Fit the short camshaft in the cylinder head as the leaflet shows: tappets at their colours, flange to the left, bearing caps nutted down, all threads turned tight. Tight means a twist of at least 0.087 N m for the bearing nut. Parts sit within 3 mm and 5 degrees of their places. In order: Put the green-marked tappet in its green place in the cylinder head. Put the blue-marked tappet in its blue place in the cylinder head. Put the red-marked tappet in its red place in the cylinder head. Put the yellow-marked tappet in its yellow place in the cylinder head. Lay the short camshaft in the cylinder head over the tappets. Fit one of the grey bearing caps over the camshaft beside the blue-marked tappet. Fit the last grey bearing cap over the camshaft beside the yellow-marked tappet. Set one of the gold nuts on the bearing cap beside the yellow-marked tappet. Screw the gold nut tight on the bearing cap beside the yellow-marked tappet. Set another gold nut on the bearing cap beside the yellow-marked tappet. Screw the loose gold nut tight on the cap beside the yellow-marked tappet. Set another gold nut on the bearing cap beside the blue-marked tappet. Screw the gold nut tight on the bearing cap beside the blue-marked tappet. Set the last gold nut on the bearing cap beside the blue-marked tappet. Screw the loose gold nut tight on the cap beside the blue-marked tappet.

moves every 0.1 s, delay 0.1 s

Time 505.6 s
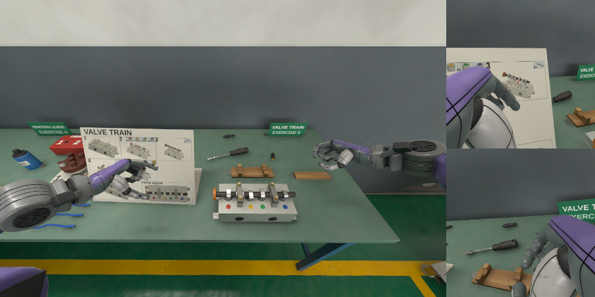C543 R579594336424564494492500600010t517529607i518565608m507544574r490540566e624541245 L446594317564575516499521402051t515498624i515408626m506457574r490460566e374542226 E500542

hold
hold
hold
hold
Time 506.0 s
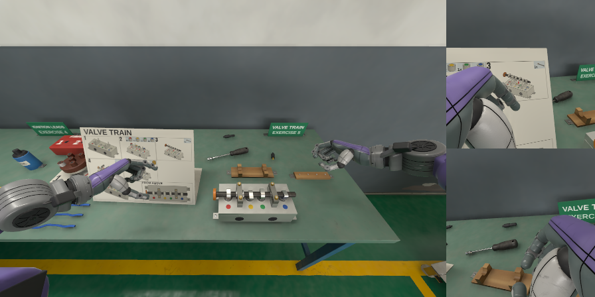C543 R579594336424564494492500600010t517529607i518565608m507544574r490540566e624541245 L445594317564575516499521402051t515498624i515408626m506457574r490460566e374542226 E500542

hold
hold
hold
hold
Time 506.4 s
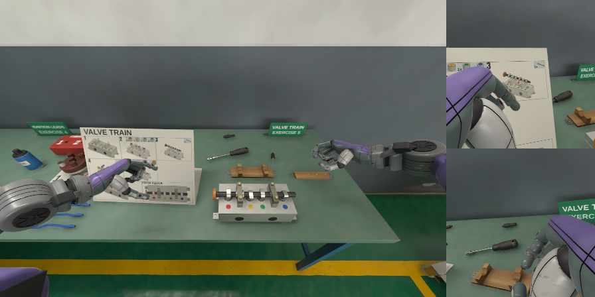C543 R579594336424564494492500600010t517529607i518565608m507544574r490540566e624541245 L445594317564575516499521402051t515498624i515408626m506457574r490460566e374542226 E500542

done
